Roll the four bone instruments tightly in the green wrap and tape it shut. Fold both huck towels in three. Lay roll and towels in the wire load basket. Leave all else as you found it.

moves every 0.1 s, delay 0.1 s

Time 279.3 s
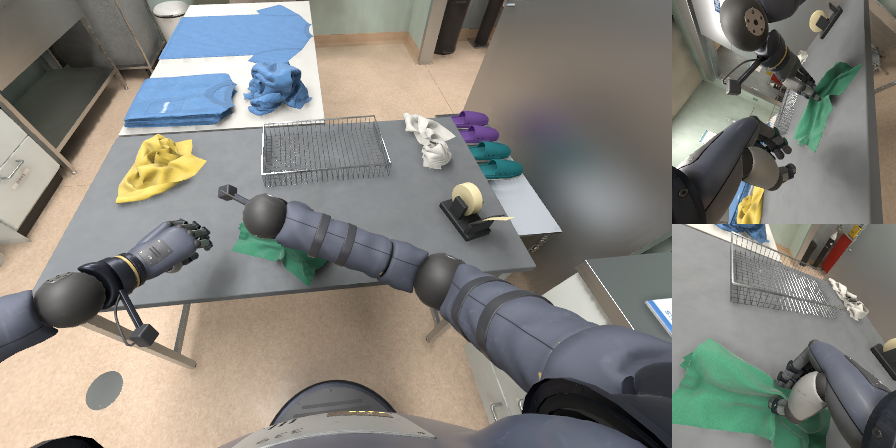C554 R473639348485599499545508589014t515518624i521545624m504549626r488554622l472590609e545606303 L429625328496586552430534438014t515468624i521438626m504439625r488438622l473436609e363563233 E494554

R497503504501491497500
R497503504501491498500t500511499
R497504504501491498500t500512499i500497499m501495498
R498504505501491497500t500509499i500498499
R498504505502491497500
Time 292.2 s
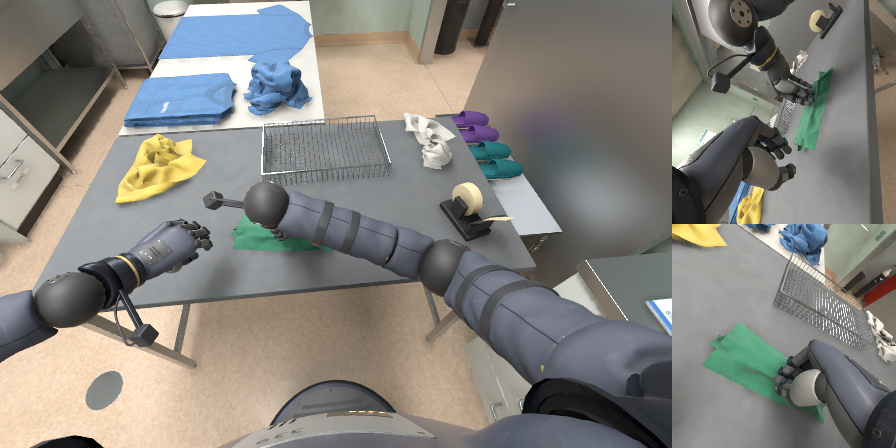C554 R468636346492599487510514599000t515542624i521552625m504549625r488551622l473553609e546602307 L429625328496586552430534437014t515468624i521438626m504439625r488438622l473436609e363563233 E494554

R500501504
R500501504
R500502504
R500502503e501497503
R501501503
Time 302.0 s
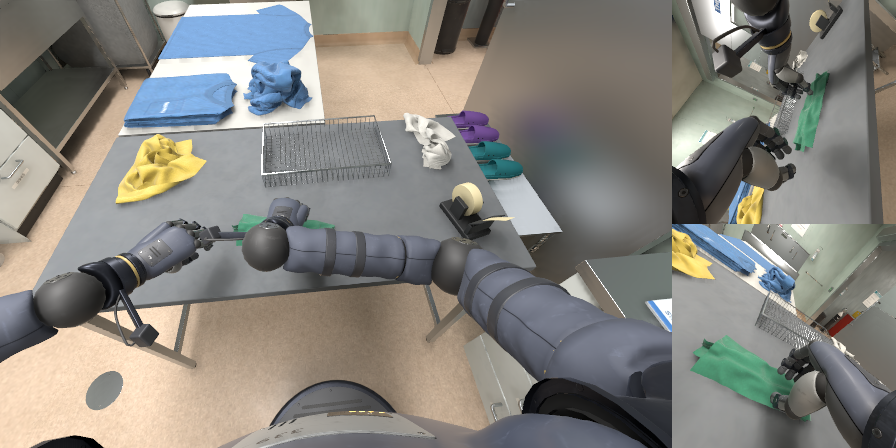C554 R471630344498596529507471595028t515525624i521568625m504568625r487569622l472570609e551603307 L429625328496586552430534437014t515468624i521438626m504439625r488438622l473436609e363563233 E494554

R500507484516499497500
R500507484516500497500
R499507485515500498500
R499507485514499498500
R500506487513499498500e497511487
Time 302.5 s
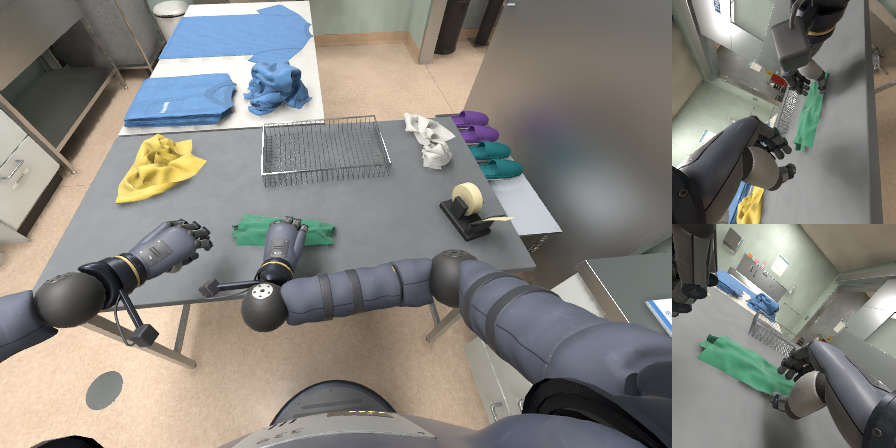C554 R471633337501583555505445583028t515525624i521569625m504568625r487569622l472571609e549607303 L429625328496586552430534437014t515468624i521438626m504439625r488438622l473436609e363563233 E494554

R500505490510500498500e498512486
R500504493507500499500e498510489
R500502497e499505494
R500500499501500500500
hold
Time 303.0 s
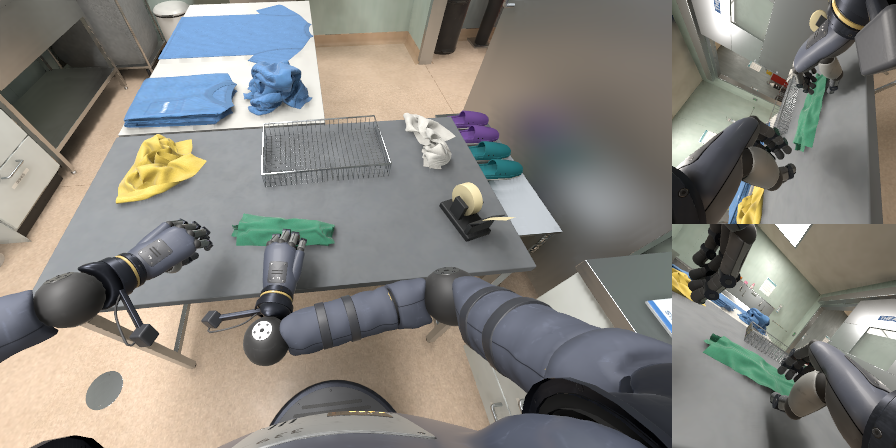C554 R471635333502575566503434575028t515525624i521569625m504568625r487569622l472571609e549611298 L429625328496586552430534437014t515468624i521438626m504439625r488438622l473436609e363563233 E494554

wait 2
R500501501
R501502502501499500500e503504495
R502503504e506506493
R503503504502499500500e506505494
R503503505502499500500e506504496
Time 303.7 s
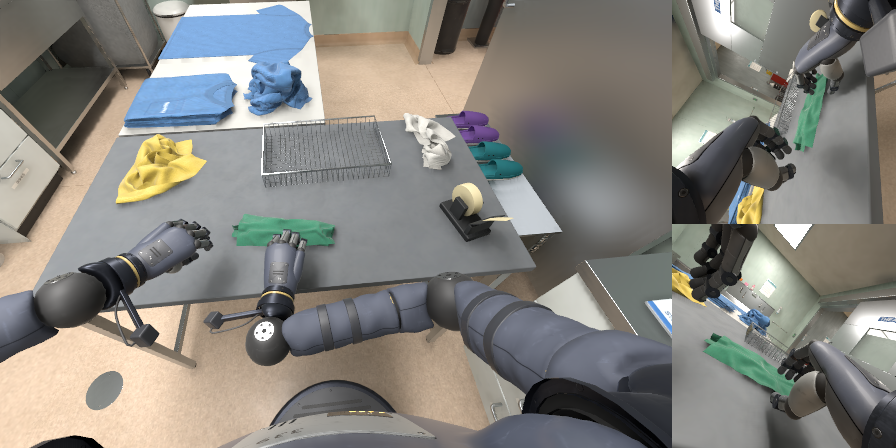C554 R471636334502574567502433574028t515525624i521569625m504568625r487569622l472571609e550613296 L429625328496586552430534437014t515468624i521438626m504439625r488438622l473436609e363563233 E494554

R502503504502498500500e506505495
R502503504502498500500e506505495
R502503504502499500500e505504495
R502503505502499500500e504502497
R502503504502498500500
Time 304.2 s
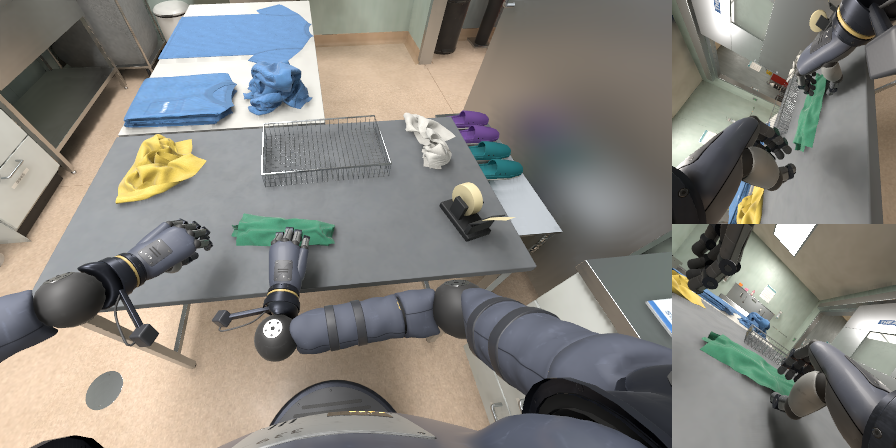C554 R472637337500571570500430571028t515525624i521569625m504568625r487569622l472571609e553615293 L429625328496586552430534437014t515468624i521438626m504439625r488438622l473436609e363563233 E494554

R502503505
R502503505501499500500
R501502505
R500502505
R500502505
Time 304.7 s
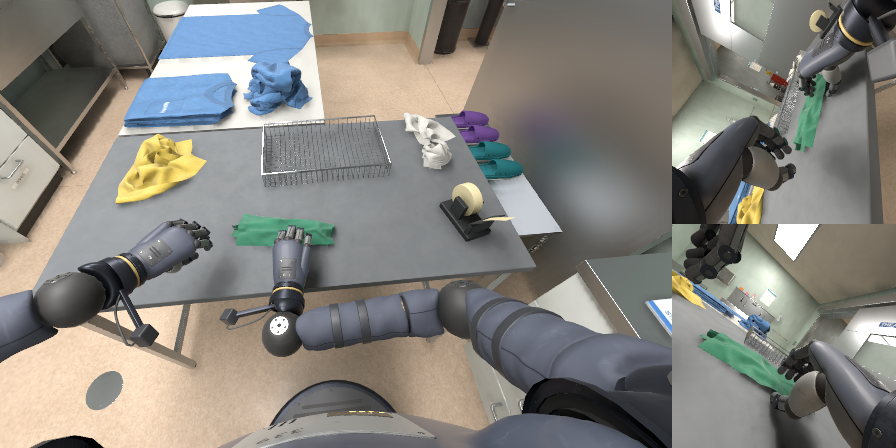C554 R473639340499570572499428570028t515525624i521569625m504568625r487569622l472571609e554614294 L429625328496586552430534437014t515468624i521438626m504439625r488438622l473436609e363563233 E494554

R500502505
R500501505
R501501505
R501501506
R500501506
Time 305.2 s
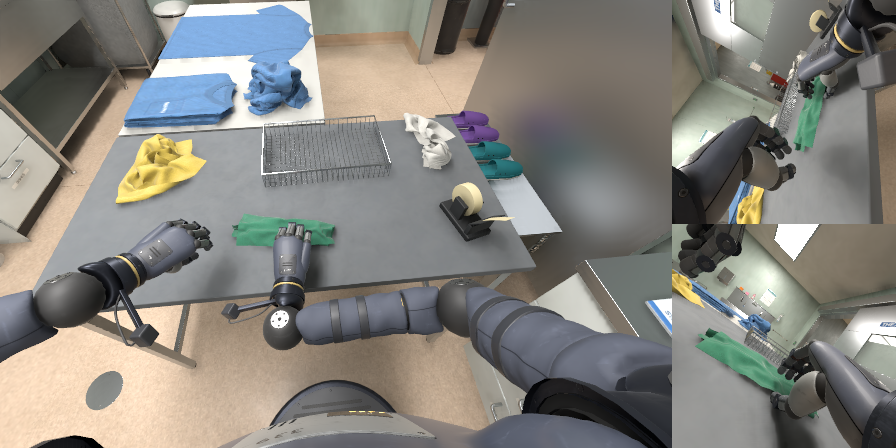C554 R473640342499570572499428570027t515526624i521569625m504568625r487569622l472571609e555614295 L429625328496586552430534437014t515468624i521438626m504439625r488438622l473436609e363563233 E494554

R500500506t499499500
R500500506
R500500506
R500500505
R500500504t500498501
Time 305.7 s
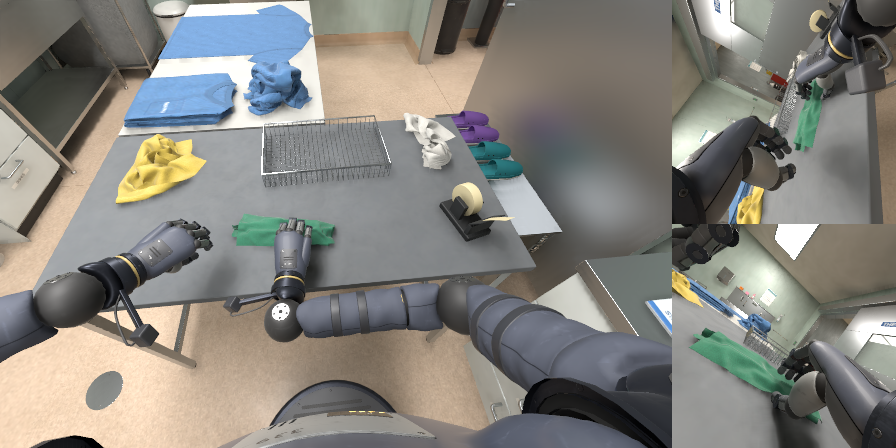C554 R473640345499570571499429570027t515526624i521569625m504568625r487569622l472571609e555613296 L429625328496586552430534437014t515468624i521438626m504439625r488438622l473436609e363563233 E494554

R500500503
R500500502
hold
Rt500498500
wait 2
R501500501501500500500t500497500
hold
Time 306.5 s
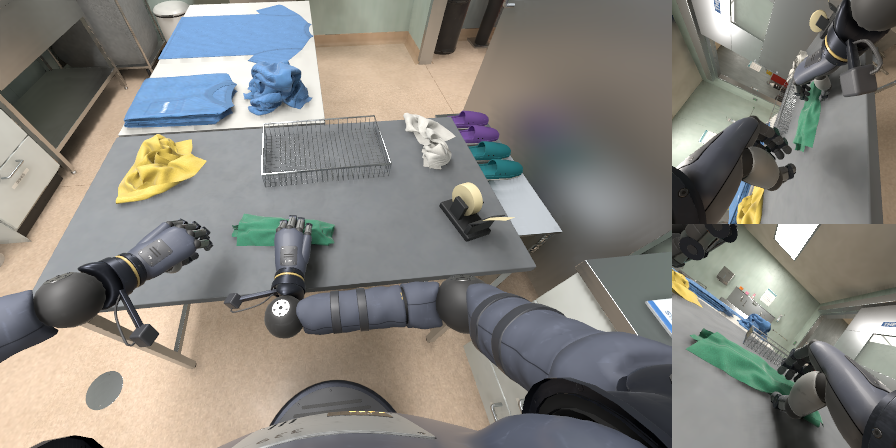C554 R473639347499570572499428570028t515526624i521569625m504568625r487569622l472571609e555613296 L429625328496586552430534437014t515468624i521438626m504439625r488438622l473436609e363563233 E494554

R500499502
R500498503
R500498503
R500498503t500501500
R500498502
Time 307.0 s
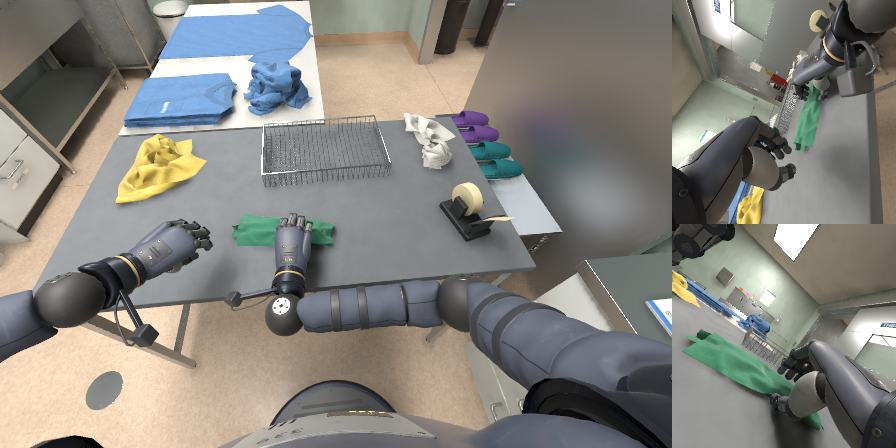C554 R473639348499569572499428569030t515523624i521569625m504568625r487569622l472571609e555613296 L429625328496586552430534437014t515468624i521438626m504439625r488438622l473436609e363563233 E494554

R500497502t500502500
R500497502
R500498502
R500498502
R501498502e500497504
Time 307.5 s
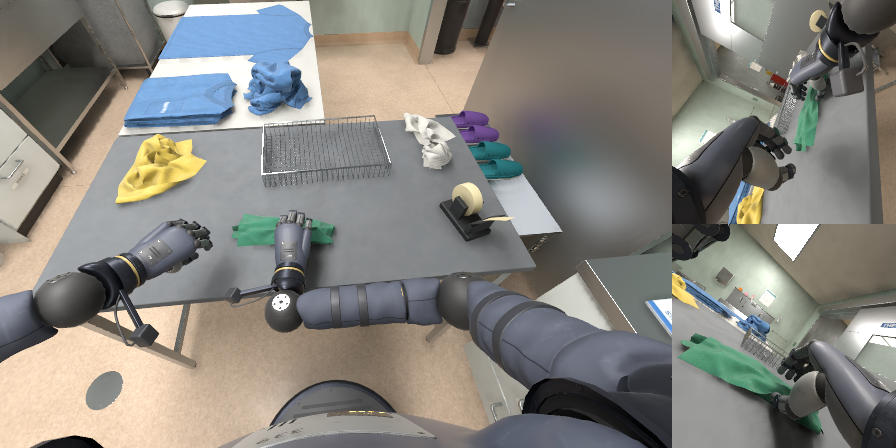C554 R473638349499569572499428569028t515525624i521569625m504568625r487569622l472571609e555612297 L429625328496586552430534437014t515468624i521438626m504439625r488438622l473436609e363563233 E494554

R501498502
R500498502
hold
R500499501
R500499501
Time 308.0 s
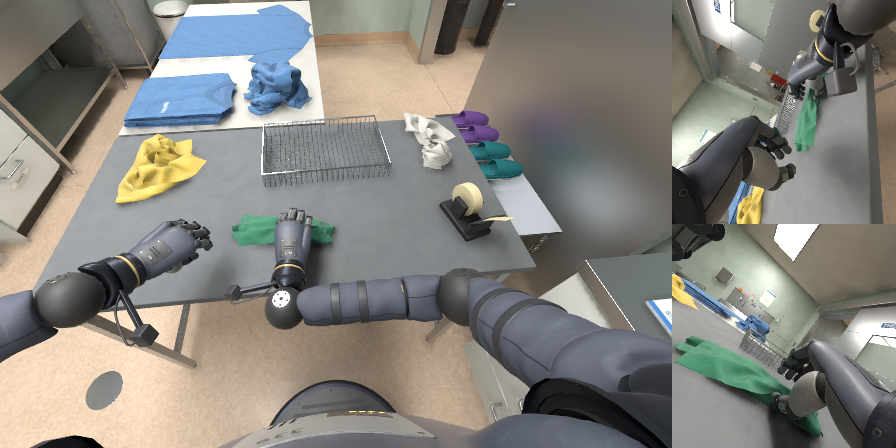C554 R473637350499569572499428569028t515525624i521569625m504568625r487569622l472571609e555611298 L429625328496586552430534437014t515468624i521438626m504439625r488438622l473436609e363563233 E494554

hold
hold
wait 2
R500500501
R500500502499500500500
R500499504498500500500
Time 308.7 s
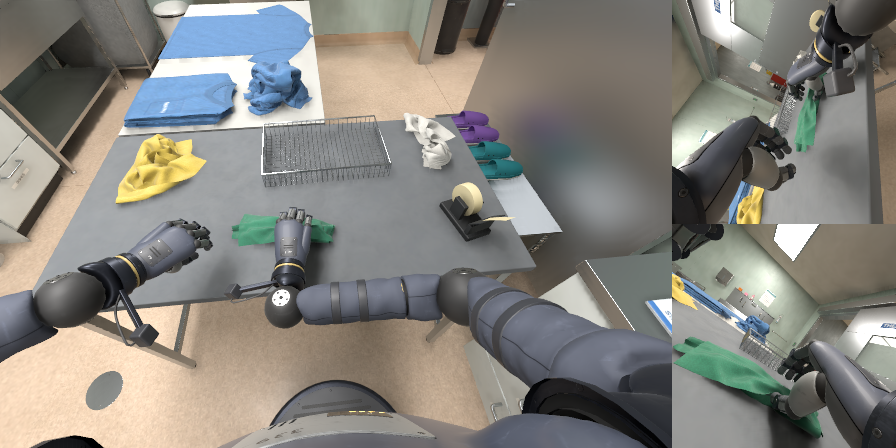C554 R473636351499570572499428570028t515525624i521569625m504568625r487569622l472571609e555611298 L429625328496586552430534437014t515468624i521438626m504439625r488438622l473436609e363563233 E494554

R500499504498500500500
R501499504498500500500
R500499504498500500500
R500499504498500500500
R500499504
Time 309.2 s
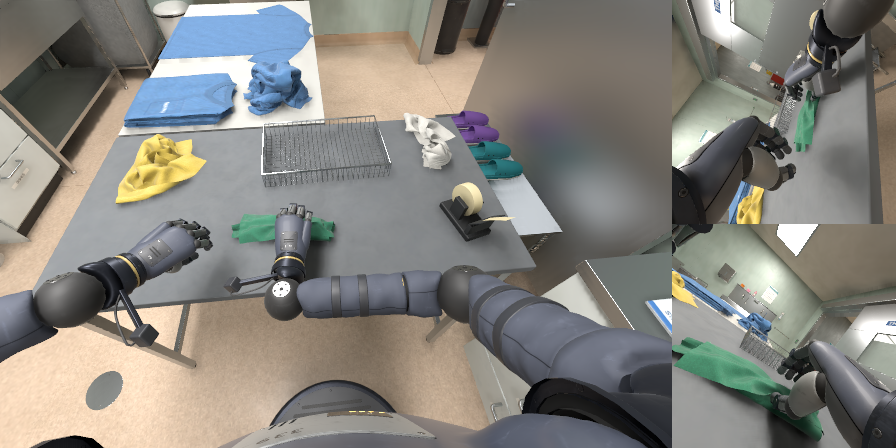C554 R473636353499572569499431572028t515525624i521569625m504568625r487569622l472571609e555611299 L429625328496586552430534437014t515468624i521438626m504439625r488438622l473436609e363563233 E494554

R500499503499500500500
R500500502498500500500
R500500502
hold
hold
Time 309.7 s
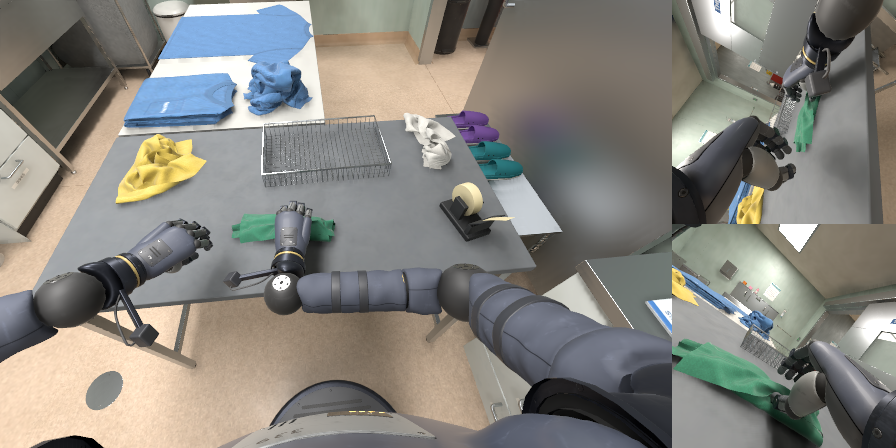C554 R473636354499574567499433574028t515525624i521569625m504568625r487569622l472571609e555610300 L429625328496586552430534437014t515468624i521438626m504439625r488438622l473436609e363563233 E494554

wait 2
R500499500498500500500
R500499501496500500500
R500500502493500501500
R500501502490500501500
R500500503488500501500e502496505
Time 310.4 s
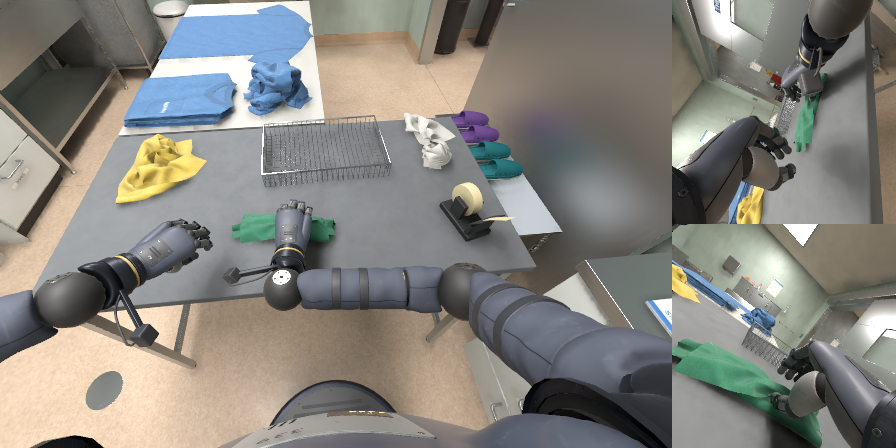C554 R473636354498579561499439579028t515525624i521569625m504568625r487569622l472571609e555610300 L429625328496586552430534437014t515468624i521438626m504439625r488438622l473436609e363563233 E494554

R500500503488500501500
R501500503488499501500
R500501502488499501500
R500500503488500501500
R500500503487500501500
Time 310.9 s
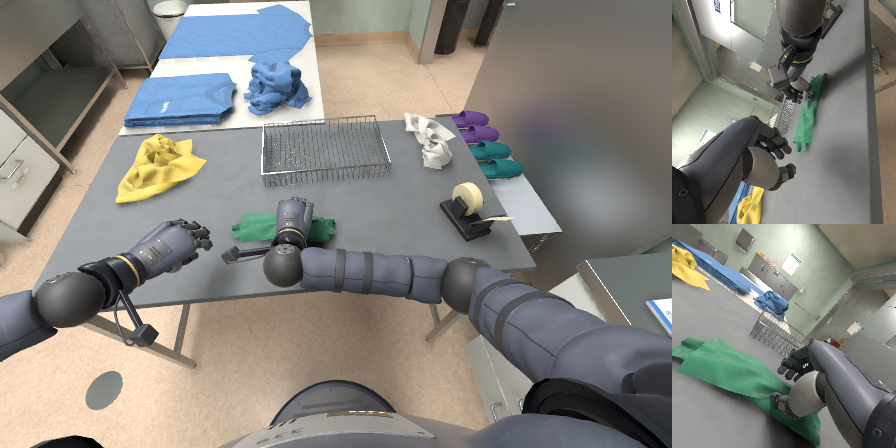C554 R473637355497591542499458591028t515525624i521569625m504568625r487569622l472571609e555608302 L429624328496586552430534437014t515468624i521438626m504439625r488438622l473436609e363563233 E494554

R501501503488500501500
R501501503490500501500
R500500503492500501500e499495505
R500500502493500501500
hold
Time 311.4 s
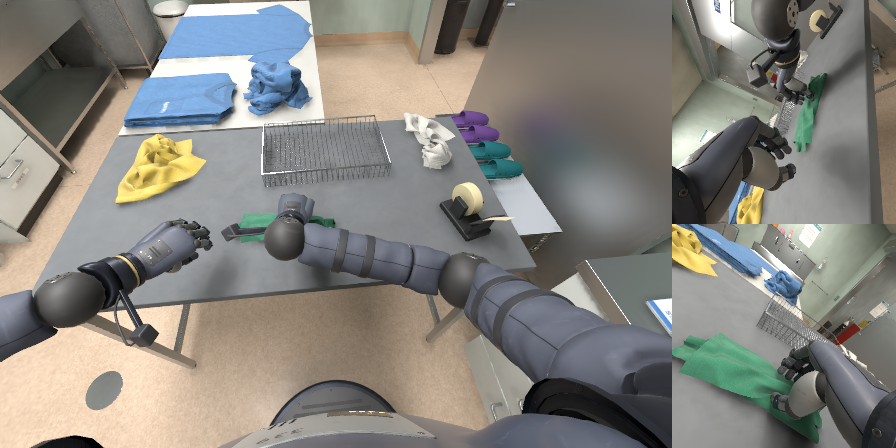C554 R473637356495597525500475597028t515525624i521569625m504568625r487569622l472571609e555607304 L429624328496586552430534437014t515468624i521438626m504439625r488438622l473436609e363563233 E494554

R500500500498500500500
R500500500
hold
hold
hold
R501500500498500500500
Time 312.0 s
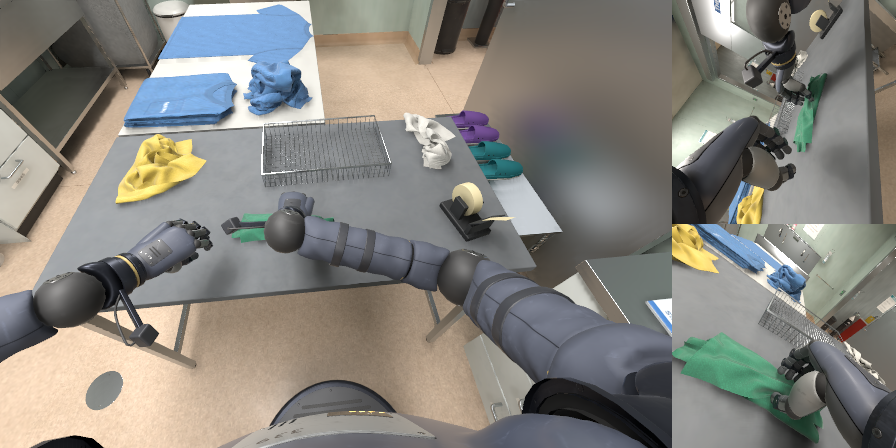C554 R473638356495598521500479598028t515525624i521569625m504568625r487569622l472571609e554606304 L429625328496586552430534437014t515468624i521438626m504439625r488438622l473436609e363563233 E494554

R501501501493500500500
R500502503489500500500
R500502503488500500500
R500501502491500500500
hold
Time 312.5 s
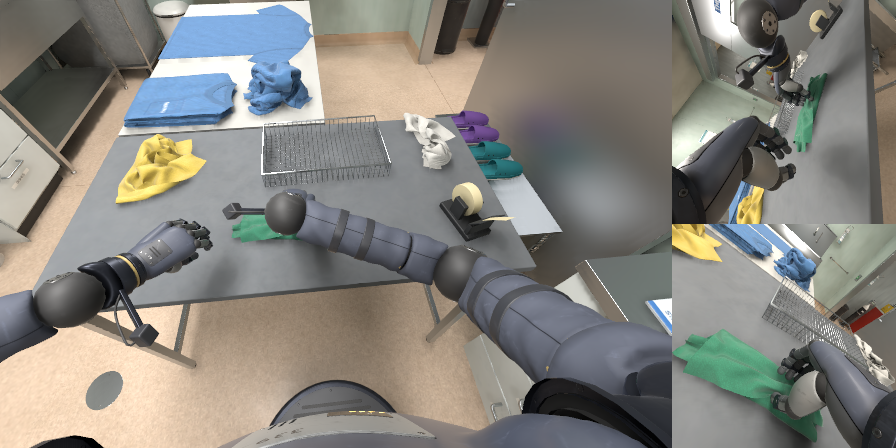C554 R473638356495600504500495600028t515525624i521569625m504568625r487570622l472571609e552604306 L429625328496586552430534437014t515468624i521438626m504439625r488438622l473436609e363563233 E494554

hold
Rr500499500
hold
hold
Rt500504500i500496500m500496500r500496500l500496500
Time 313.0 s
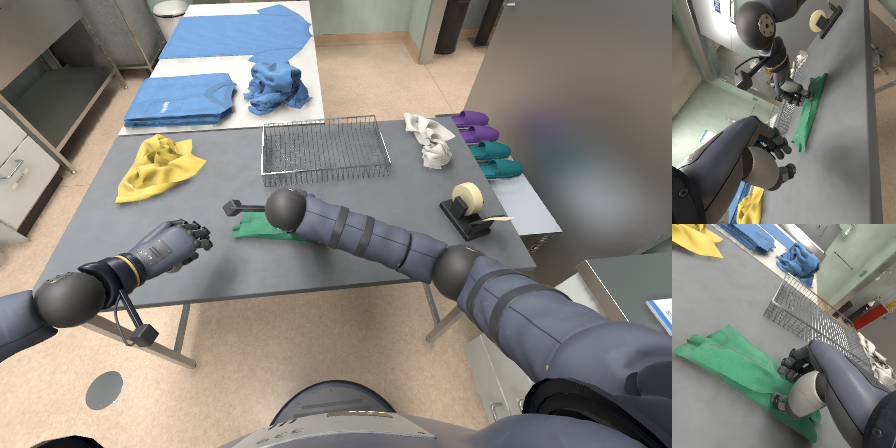C554 R473639356495600504500496600028t515525624i521569625m504568625r487569622l472571609e552604306 L429625328496586552430534437014t515468624i521438626m504439625r488438622l473436609e363563233 E494554

Rt500505500m500495500r500495500l500495500
Rt500505500i500496500m500495500r500495500l500495500
Rt500504500i500495500m500495500r500495500l500495500
Rt500504500m500495500r500495500l500495500
Rt500504500i500495500m500495500r500495500l501495500
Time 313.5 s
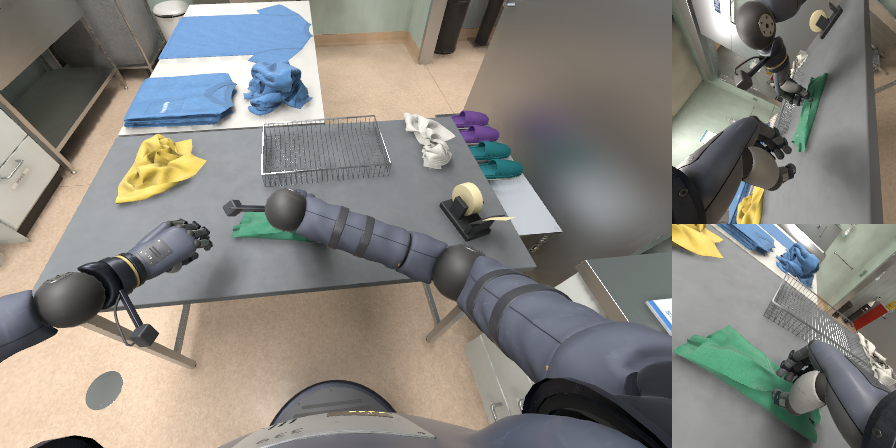C554 R473639356495600504500496600015t515532624i521562625m504561625r487561622l472563609e552604306 L429625328496586552430534437014t515468624i521438626m504439625r488438622l473436609e363563233 E494554

Rt500504500i500495500m500495500r500495500l501495500
Rt500504500i500495500m500495500r500495500l500495500
Rt500505500i500495500m500494500r500495500l500495500
Rt500505500i500495500m500494500r500494500l500495500
Rt500505500i500495500m500494500r500494500l500495500
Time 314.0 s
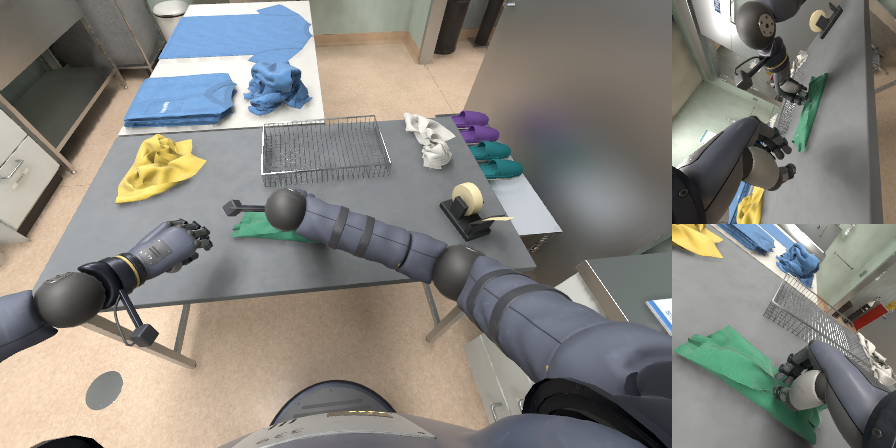C554 R473639356495600504500496600001t515538625i521555626m504553626r487554622l472555609e552604305 L429625328496586552430534437014t515468624i521438626m504439625r488438622l473436609e363563233 E494554

Rt500505500i500494500m500494500r500494500l500495500
Rt500506500i500494499r500495500l500495500
Rt500507499i499493498
Rt500506499i499497499m501497499
Rt501509497i499494498m501496498
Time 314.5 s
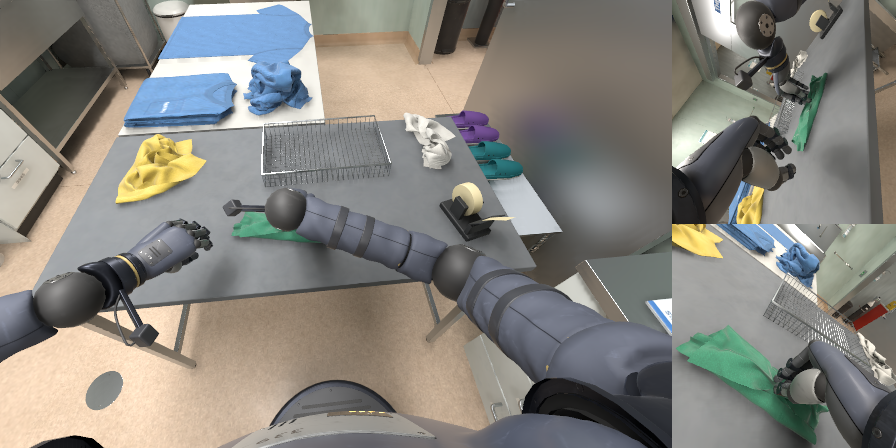C554 R473638356495600504500496600000t515539626i522553626m504549627r487547622l472549609e552604306 L429625328496586552430534437014t515468624i521438626m504439625r488438622l473436609e363563233 E494554

Rt501513495i499492497m501495497
Rt501515495i499490497m501494497
Rt501515495
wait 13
R500498501499500501500t502521492i498489496m500493496
R500496503499501502500t502523491i498488495
